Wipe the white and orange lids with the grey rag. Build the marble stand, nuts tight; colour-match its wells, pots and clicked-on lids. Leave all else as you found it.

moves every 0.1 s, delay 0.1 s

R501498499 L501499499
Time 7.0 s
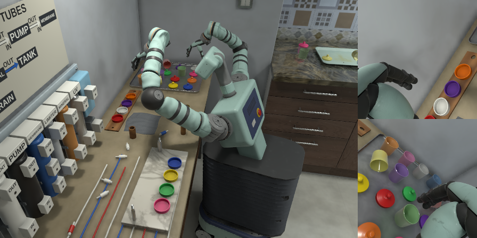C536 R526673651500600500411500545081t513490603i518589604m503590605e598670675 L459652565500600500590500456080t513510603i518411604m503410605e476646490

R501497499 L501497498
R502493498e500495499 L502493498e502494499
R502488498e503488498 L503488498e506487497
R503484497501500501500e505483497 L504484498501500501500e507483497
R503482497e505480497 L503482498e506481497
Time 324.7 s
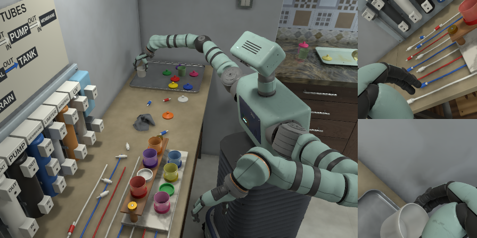C536 R445692648500600500404500527046t512510604i521569605m505569605e534639614 L520665372500600500598500521064t513499605i520423605m505422605e615634364

Rt501510499
R501495498
R501486495
R502477488500499500500
R504473474500498500500
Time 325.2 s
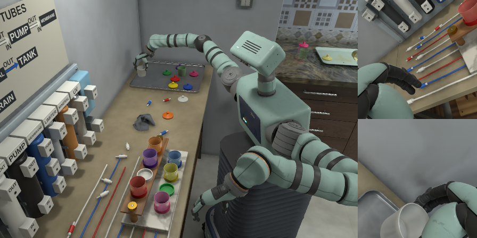C536 R445690648500600500404500527046t513510604i521569605m505569605e535638614 L520664372500600500598500521064t513499605i520423605m505422605e615634364

R506474462500497500500
R506478454500497500500
R506484449499497500500
R506490447499496500500
R506493447499496500500
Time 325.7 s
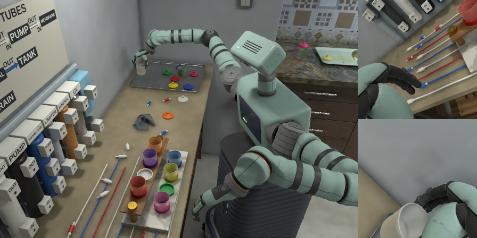C536 R447679630500600501403500523046t513510604i521569605m505569605e544632615 L521664372500600500598500521064t513499605i520423605m505422605e615634364

R507494447499496500500
R507494447499496500500
R507494447499496500500
R506495447499496499500
R506495447499496499500
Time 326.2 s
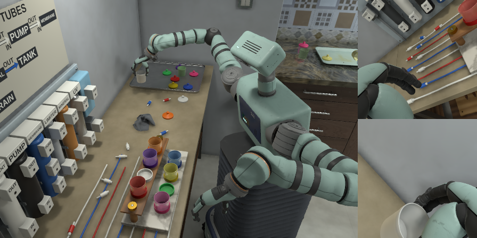C536 R451675598500600501401499516046t513510604i521569605m505569605e545630615 L520664372500600500598500521064t513499605i520423605m505422605e615634364

R506495447499496500500
R507495448500496500500
R507495448500496500500
R506494448499496500500
R506495448499496500500e470506487
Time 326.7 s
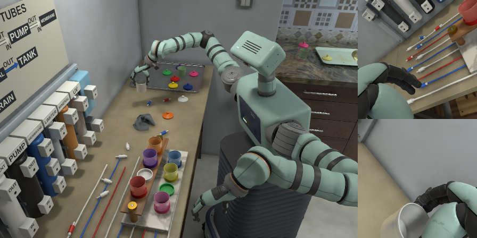C536 R453674572500600501400500509046t513510604i521569605m505569605e536633613 L520664372500600500598500521064t513499605i520423605m505422605e615634364

R506495448499496500500
R507494448500496500500
R507495448500496499500
R506495448499496500500
R506495449499496500500
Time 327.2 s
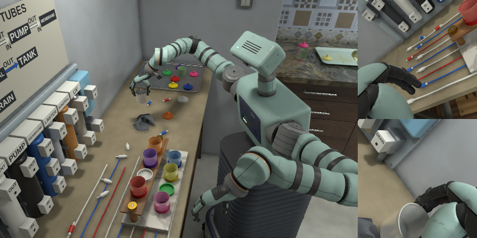C536 R457671540500600501400500501046t513510604i521569605m505569605e518636603 L520664372500600500598500521064t513499605i520423605m505422605e615634364

R507495449500496500500
R507494449500496500500
R507494449499496500500
R506495448499496500500
R506495449499496500500
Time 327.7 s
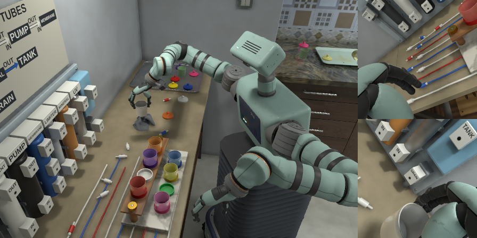C536 R460669511500600501400500494046t513510604i521569605m505569605e502636584 L520665372500600500598500521064t513499605i520423605m505422605e616634364

R507494449499496501500
R507494449500496501500
R506495449500497500500
R506495449499497500500
R507495450499496501500
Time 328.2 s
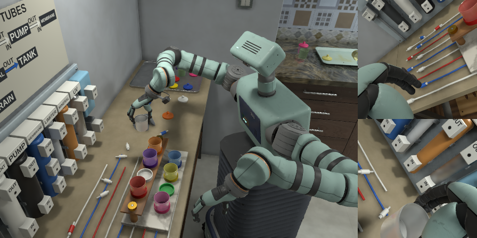C536 R463667481500600501401501487046t513510604i521569605m505569605e493633558 L521665372500600500598500521064t513499605i520423605m505422605e616634364

R507494450499496501500
R506494450499496500500
R506496450499496500500
R506500450499496501500
R505507454499496501500
